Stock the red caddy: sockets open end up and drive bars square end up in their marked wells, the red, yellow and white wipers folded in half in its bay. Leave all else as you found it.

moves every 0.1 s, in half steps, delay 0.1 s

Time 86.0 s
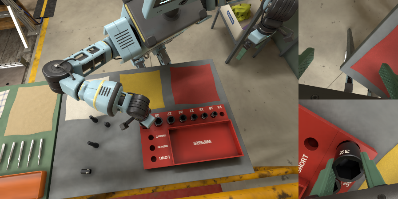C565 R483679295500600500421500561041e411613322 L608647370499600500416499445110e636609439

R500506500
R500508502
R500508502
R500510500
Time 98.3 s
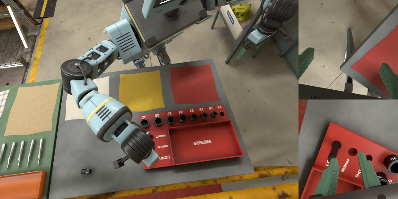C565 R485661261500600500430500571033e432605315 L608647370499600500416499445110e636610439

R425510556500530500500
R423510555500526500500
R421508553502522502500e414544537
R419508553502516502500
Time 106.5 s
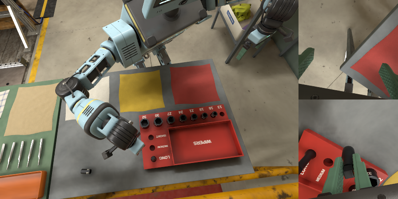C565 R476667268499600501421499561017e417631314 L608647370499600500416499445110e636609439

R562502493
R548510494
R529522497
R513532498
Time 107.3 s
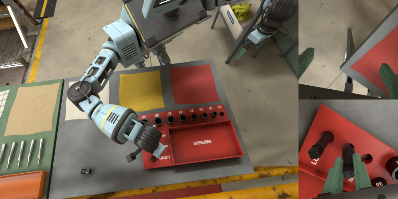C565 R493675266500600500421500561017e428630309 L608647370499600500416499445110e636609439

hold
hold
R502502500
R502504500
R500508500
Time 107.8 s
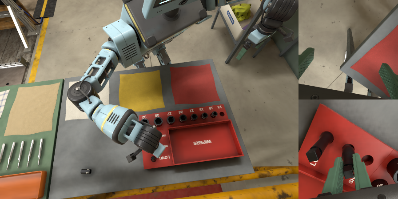C565 R493676266500600500421500561017e428630309 L608647370499600500416499445110e636609439

R500510500
R500510500
R500510500
R500512500
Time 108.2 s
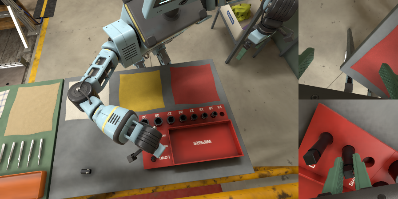C565 R493678266500600500421500561017e428631309 L608647370499600500416499445110e637610439

R500512500
R500512500
R500510500
hold
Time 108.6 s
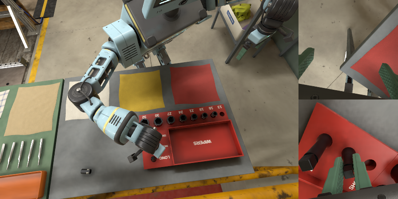C565 R493681266500600500421500561017e428631309 L608647370499600500416499445110e637610439

hold
hold
R500500500500500500516
hold
hold
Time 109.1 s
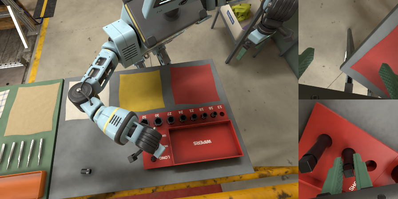C565 R493682266500600500421500561033e428632309 L608647370499600500416499445110e637609439

hold
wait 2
R500482500e502500498
R500462500e502494500
R500450500e504486501
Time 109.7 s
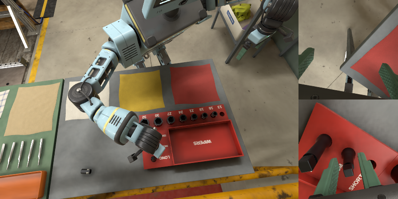C565 R493680266500600500421499561033e428632309 L608648370499600500416499445110e636610439

R498444502
R486448508500498500500
R471460515500494500500
R451480524500488500500
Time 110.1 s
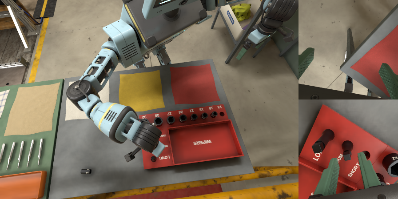C565 R491668267500600500420500560033e426627310 L608647370499600500416499445110e636610439

R436498531500480500500
R422510539500476500500
R415512544500476500500
R413512545500478500500
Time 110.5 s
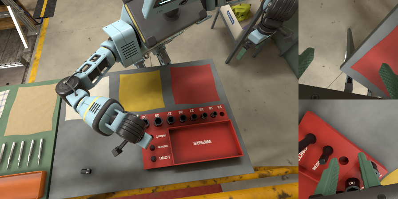C565 R478667274500600500413500549033e414629315 L608647370499600500416499445110e636610439

R413512545502480500500
R411512545502488500500
R413512545
R413512545
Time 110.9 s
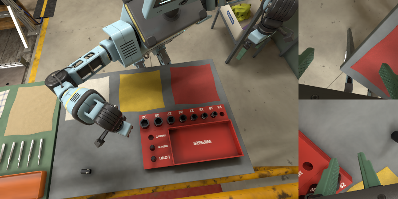C565 R458670283500600500407500537033e397635328 L608647370499600500416499445110e637610439

R417512544
R426510540e455528561
R439508532e464520553
R457512523e475514540
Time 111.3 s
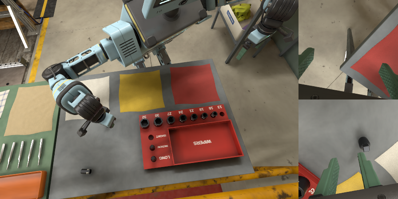C565 R440672293500600500407500537033e385642342 L608647370499600500416499445110e637609439

R473512513
R489506506
R498502502
hold
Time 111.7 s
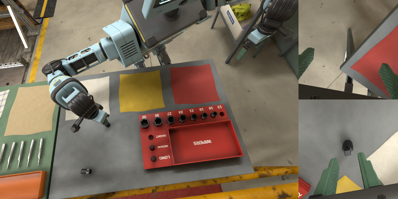C565 R433674297500600500407500537033e381644349 L608647370499600500416499445110e637610439

hold
R500514498500500500495
R500528498
R500534498
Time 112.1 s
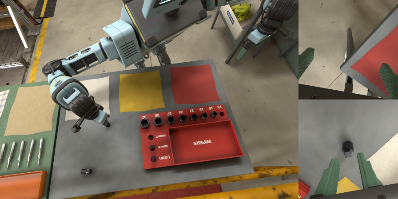C565 R433677296500600500407500537028e381645349 L608647370499600500416499445110e636610439

R502534498
R502532500
R500526500
R500514500
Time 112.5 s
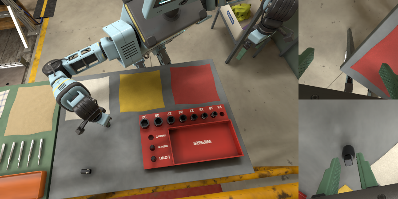C565 R433684296500600500407500537028e381645350 L608647370499600500416499445110e636610439

hold
R500500500
hold
R500500500498498498497
hold
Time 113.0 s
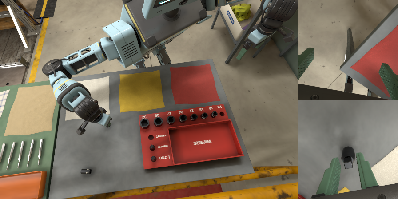C565 R433685296500600500407500536028e380646351 L608647370499600500416499445110e636610439

R500500500500500500497
hold
R500500500500500500497
hold
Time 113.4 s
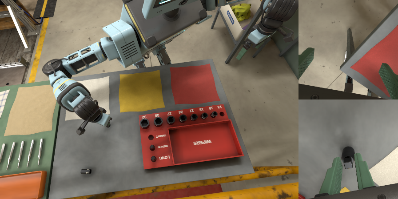C565 R433685296500600500407500536019e380646351 L608647370499600500416499445110e636610439

R500500500500500500497
hold
R500500500500500500497
hold
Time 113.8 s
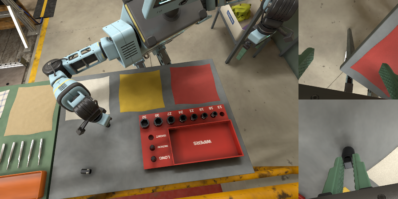C565 R433685296500600500407500536013e380646351 L608647370499600500416499445110e636610439

R500500500500500500497
hold
R500500500500500500497
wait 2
R500482500
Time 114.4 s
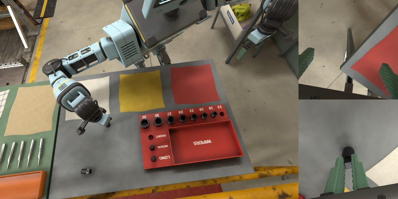C565 R433685296500600500407500536012e380646351 L608647370499600500416499445110e636610439

R500462500
R500446500
R502438498
R512438492
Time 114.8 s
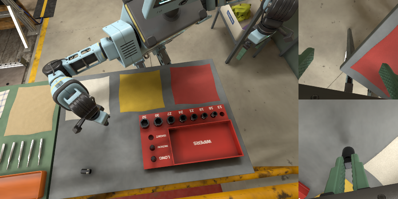C565 R433676296501600500407501536012e381645350 L608647370499600500416499445110e636610439

R525444484500504500500
R544466471502514500500
R560486460502522502500
R572500450500524502500
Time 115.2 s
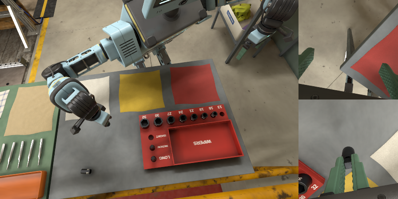C565 R441666291500600500410500543012e386641341 L608647370499600500416499445110e636610439

R581502447500524500500
R588502453500524500500e561476434
R592502462500522500500
R594504474500512500500
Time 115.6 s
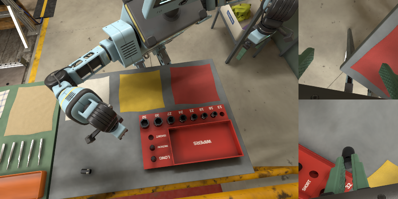C565 R459666281500600501419499559012e398634327 L608647370499600500416499445110e636610439

R596502487
R592504496
R585502501
R571504501
